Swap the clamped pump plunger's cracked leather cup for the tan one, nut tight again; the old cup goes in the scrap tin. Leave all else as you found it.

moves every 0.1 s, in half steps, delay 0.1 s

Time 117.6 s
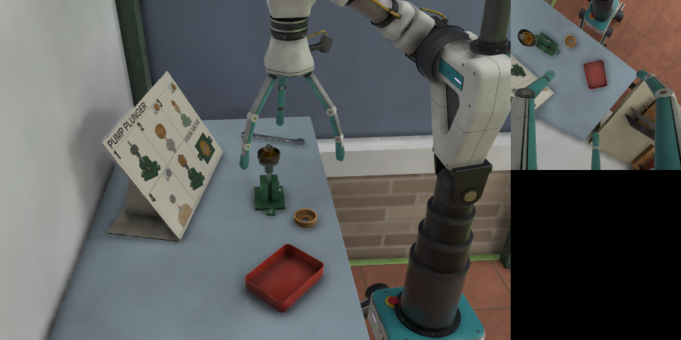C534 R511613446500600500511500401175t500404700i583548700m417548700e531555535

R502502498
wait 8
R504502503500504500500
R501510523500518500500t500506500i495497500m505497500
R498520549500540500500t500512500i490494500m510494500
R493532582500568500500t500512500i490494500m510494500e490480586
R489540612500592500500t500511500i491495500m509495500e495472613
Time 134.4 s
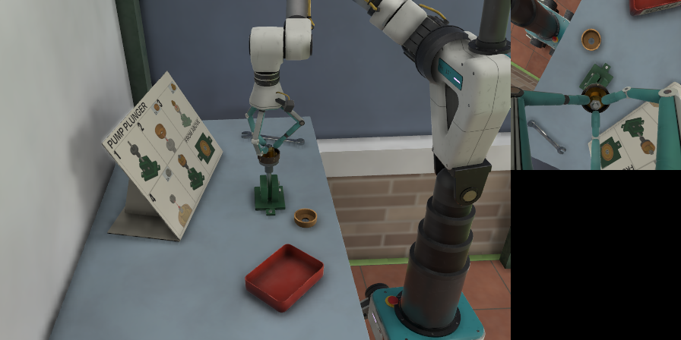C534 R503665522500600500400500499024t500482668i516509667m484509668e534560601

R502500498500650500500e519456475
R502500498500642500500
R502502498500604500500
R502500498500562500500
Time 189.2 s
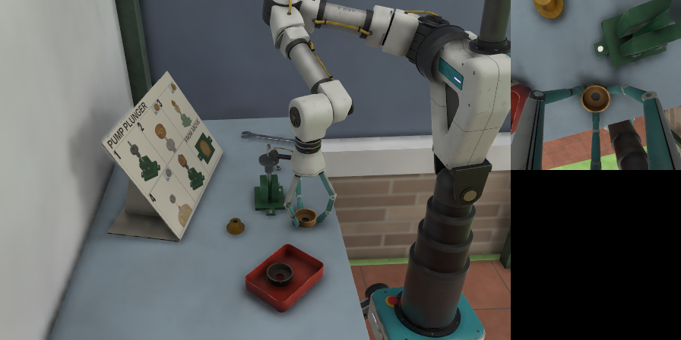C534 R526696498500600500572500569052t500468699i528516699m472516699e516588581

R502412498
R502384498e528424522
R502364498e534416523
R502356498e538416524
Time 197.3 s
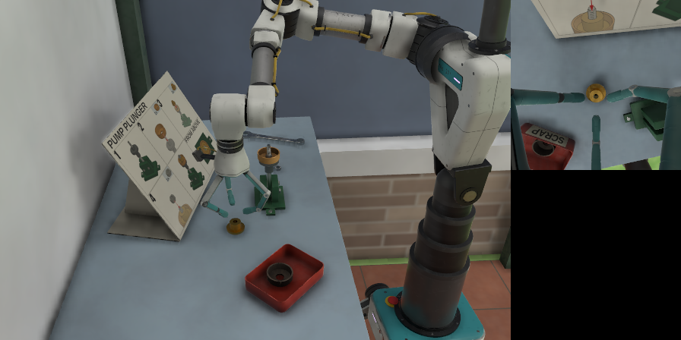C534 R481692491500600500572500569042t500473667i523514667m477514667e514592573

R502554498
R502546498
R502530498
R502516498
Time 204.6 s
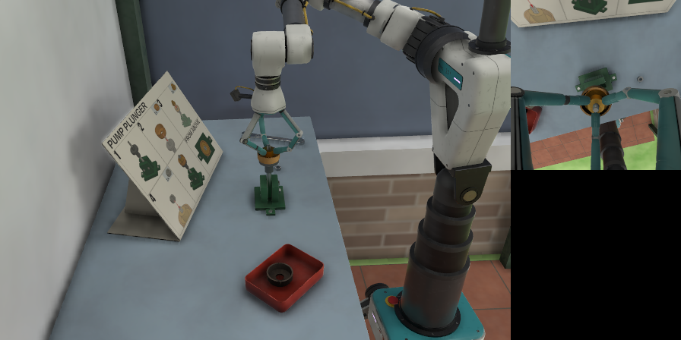C534 R503668522500600500572500569023t500483667i515509667m484509667e529579608

R503506496t500499500i499500500m500500501
Ri501501500m499500500
R503506496t500498500m498501500
Rt500498500i502501500
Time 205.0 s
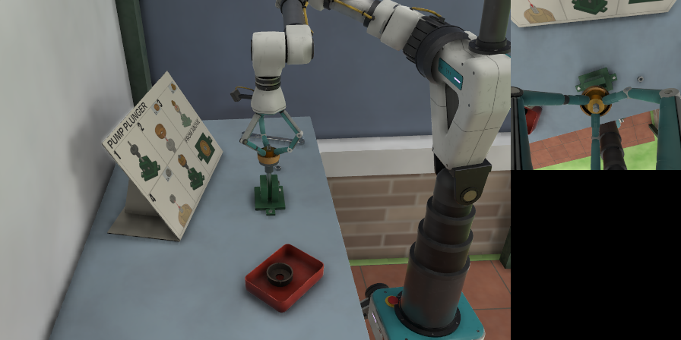C534 R503668522500600500572500569025t500481667i516510667m483509668e529579608

Rt500497500i503501500m498502500
Rm498501500
Ri501501500m498501500
Rm498501500
hold
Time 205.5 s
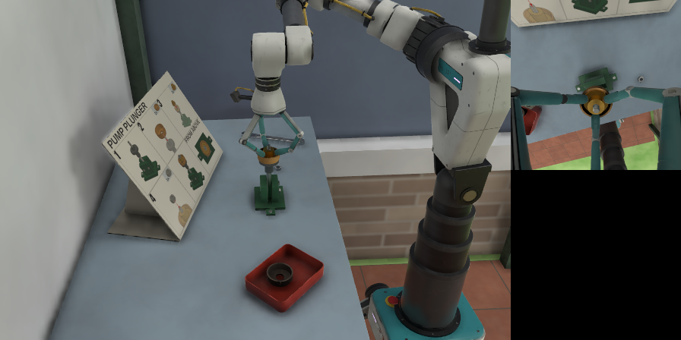C534 R503669522500600500572500569032t500478667i519512667m481511667e529579608

R502486498
R502466498
R504450509m501500500
R507446524
R513458554e540486551
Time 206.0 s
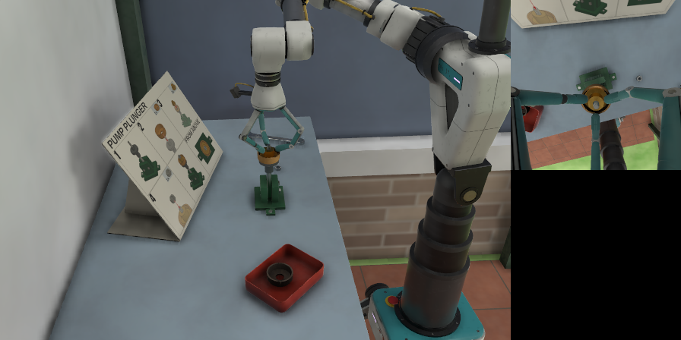C534 R503664522500600500572500569032t500478667i519512667m480511667e530577608

R519474586
R525490614i500499500
R528504632
R527526634e589548611
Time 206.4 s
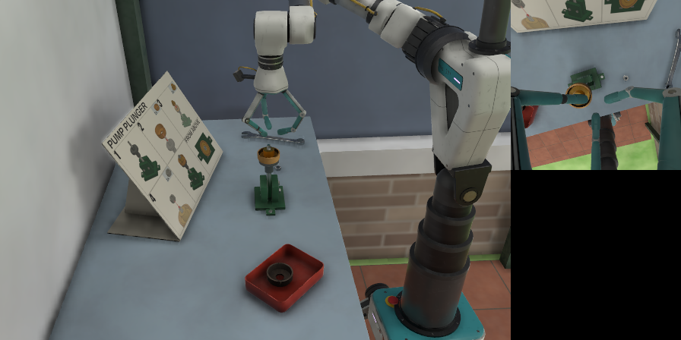C534 R506659533500600500572500569032t500478667i519512667m481511667e538577619

R527556626e587556600
R522588599
R517618567
R511632535
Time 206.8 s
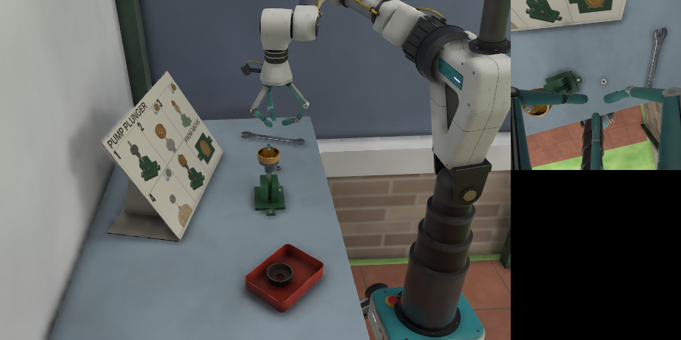C534 R510666554500600499572501569031t500478667i519511667m481511667e551586635

R507632516502498500500
R505614503e490544500
R504590501
R504558499
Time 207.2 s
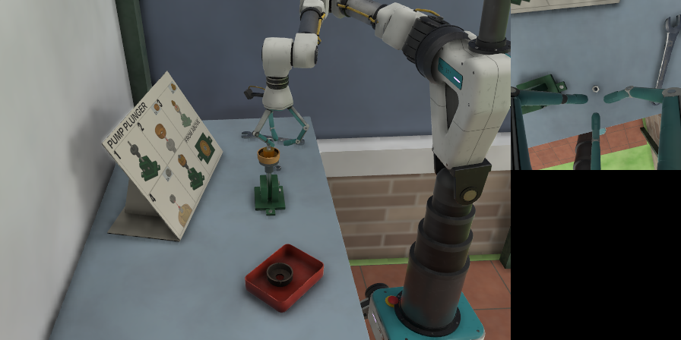C534 R511686559500600500572500570031t500478667i519511667m481511667e551595638

R502532498
hold
hold
hold
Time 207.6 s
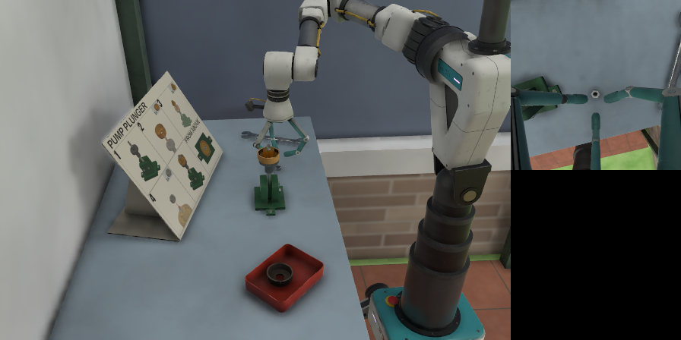C534 R511693559500600500572500570031t500478667i519511667m481511667e550598638

hold
R502516498500508500500t500501500
R500532498500514500500m501500500
R500548498500516500500
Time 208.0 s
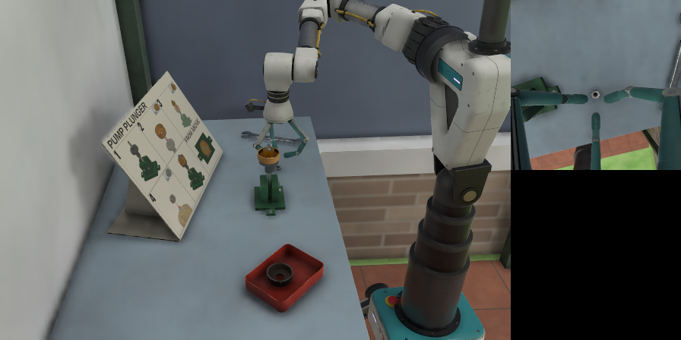C534 R511694559500600500573500568031t500479667i519511667m481511667e550598638

R498556498500512500500
R500552498500508500500
R502544498
R502530498
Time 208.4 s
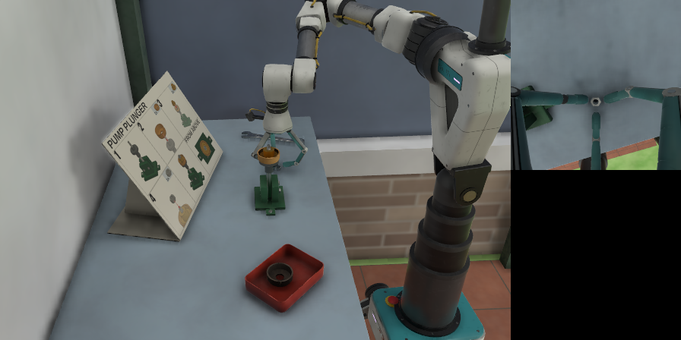C534 R510703559500600500577500564030t500479667i519511667m482511667e548601637

hold
hold
hold
hold
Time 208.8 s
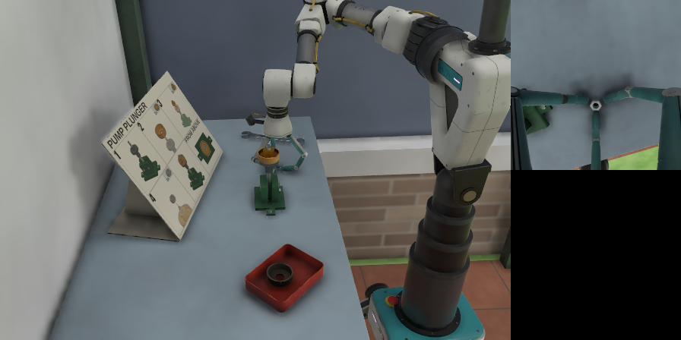C534 R510705558500600500578500563030t500479667i519511667m482511667e548603636

Rt500503500i498499500m502499500
Rt500505500i496498500m504497500
Rt500505500
Rt500505500i496498500m504497500
Rt500505500i496498500m504498500
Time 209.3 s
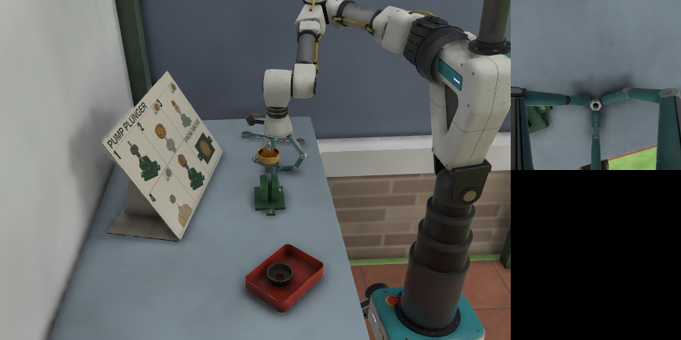C534 R510705559500600500578500563021t500484667i515509667m485508667e548603636

Rt500505500i496498500m504498500
Rt500505500i496498500m504498500
Rt500501499i499499499m501499499
Rt500503497i496497497m504497497
Rt500505496i494496496m506496496
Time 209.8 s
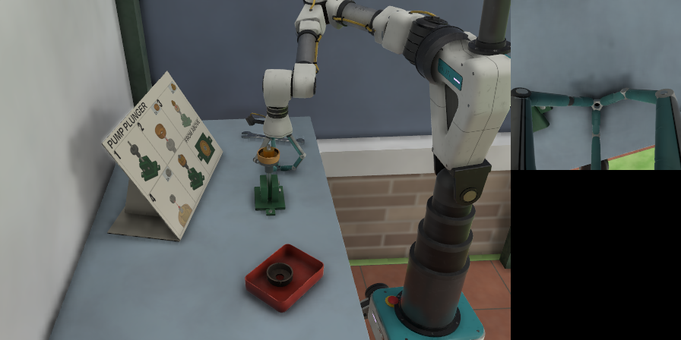C534 R510705558500600500578500563014t500489668i513508668m488507668e548603636

R502498498t500505497
R502480498
R500456498e511476506
R500422498e520462512
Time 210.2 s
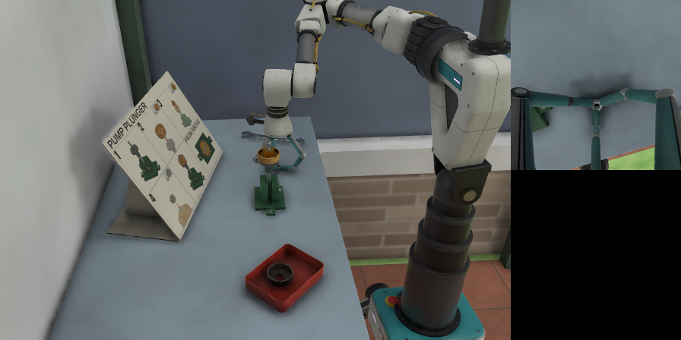C534 R511705559500600500578500563013t500489666i512507667m489507667e548603636

R500396498e522452513
R502376498
R503368496
R502366490500496500500
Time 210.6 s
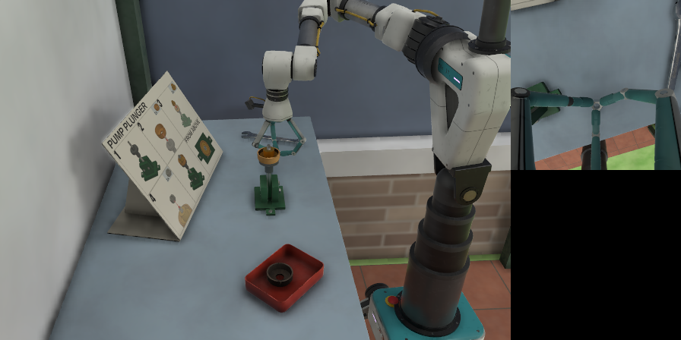C534 R510690559500600500578500563013t500489666i512507667m489507667e551596638

R500368482502490498500
R496378458502478498500e485440474
R490394432502466498500e465432454
R486422403500450500500e443440431
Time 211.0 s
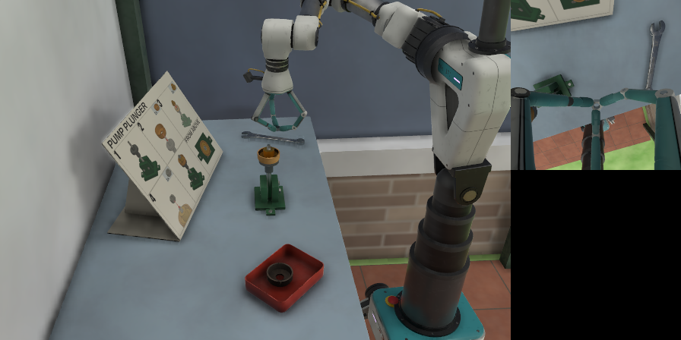C534 R510669556500600500575500567013t500489666i512507667m489507667e552588637

R481450384500440500500e430450416
R481474374500434500500e423464406
R479490373500434500500e424476402
R483500386500440500500e435486411
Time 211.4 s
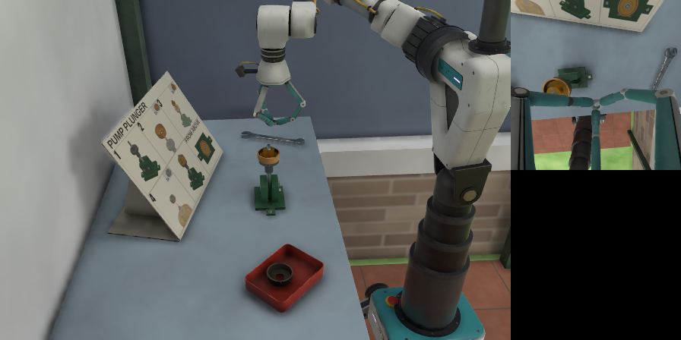C534 R507659540500600501552500586013t500489666i512507667m489507667e541579624

R487506405498450500500e450496428
R492516433498464500500e466502450
R496524458498478500500
R498522479
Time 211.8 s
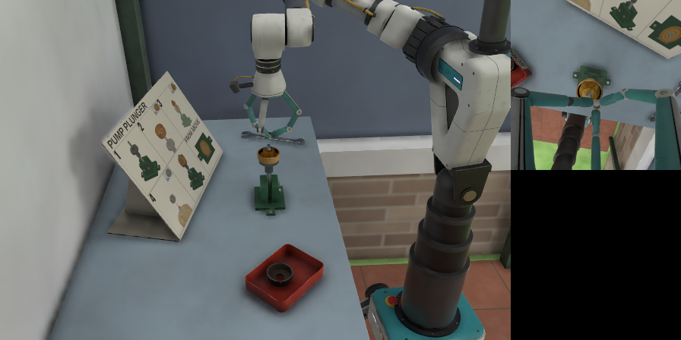C534 R504659524500600501525499597013t500489666i512507667m489507667e531577610

hold
hold
hold
hold
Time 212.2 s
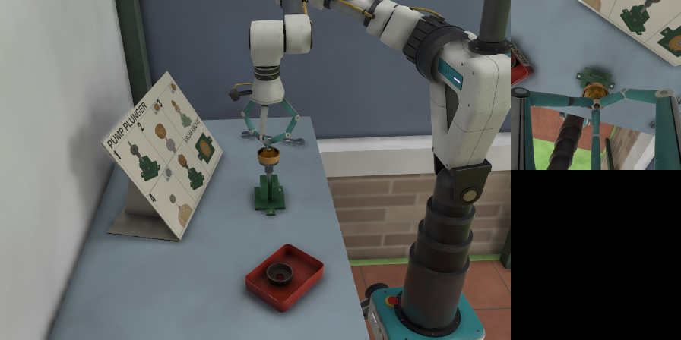C534 R503662522501600500520500598013t500489666i512507667m489507667e529578608

R502504498500500502500
R503506496
R505510495
R503512495
R503514496
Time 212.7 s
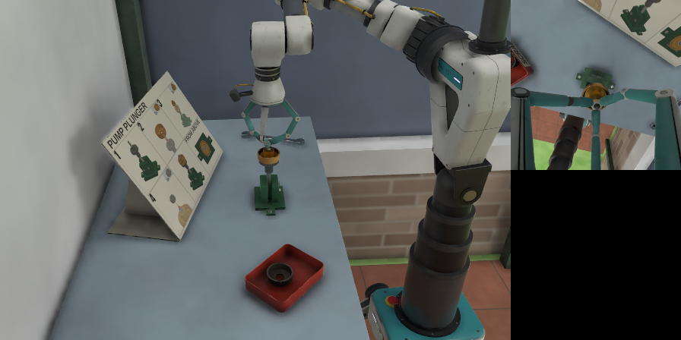C534 R503663522500600500520500598013t500489666i512507667m489507667e529579608

R502516498
R502514498t500503499i494497497m506497497
hold
R502500498
